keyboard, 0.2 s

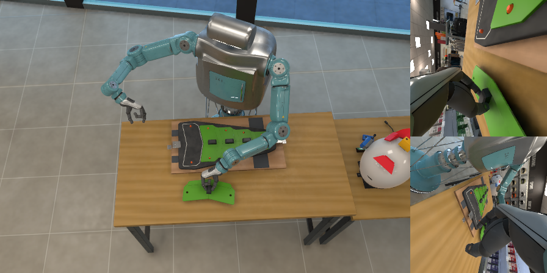R -391 1599 968, 6 82 -57, 100 -4 4, 29, tips 15 17 125, 15 78 125, 6 44 74. L -24 1716 637, -5 81 -59, 100 0 -9, 10, tips 16 -27 124, 16 -60 126, 6 -44 66. Base. Camera 2601, -2 88 48, 100 2 0

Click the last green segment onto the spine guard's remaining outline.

L> a4 r33 w15 e4 x10 middle 0 -1 -2
